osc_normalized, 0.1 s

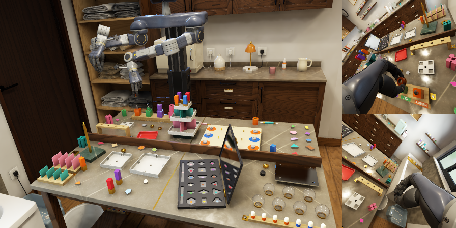R 584 -241 379, 5 0 -100, 100 0 5, 4, tips 14 37 124, 24 56 126, 6 57 125, -10 42 59, -21 40 54. L 466 -100 187, 2 2 -100, -82 -57 -3, 17, tips 14 -29 125, 23 -60 125, 5 -60 125, -10 -43 55, -22 -42 51. Base. Camera 1916 733 752, -85 -35 -40, -34 93 -9

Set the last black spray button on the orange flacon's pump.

[0.000, 0.000, 0.000, 0.000, 0.000, 0.000, 1.00, 0.000, 0.000, 0.000, 0.000, 0.000, 0.000, 0.000, 0.000, 0.000, 0.000, 0.000, 0.000, 0.000, 0.000, 0.000, -0.030, -0.016, -0.084, 0.001, -0.002, 0.033, 0.97, 0.000, 0.000, 0.000, 0.000, 0.000, 0.000, 0.000, 0.000, 0.000, 0.000, 0.000, 0.000, 0.000, 0.000, 0.000, 0.000, 0.000, 0.000]
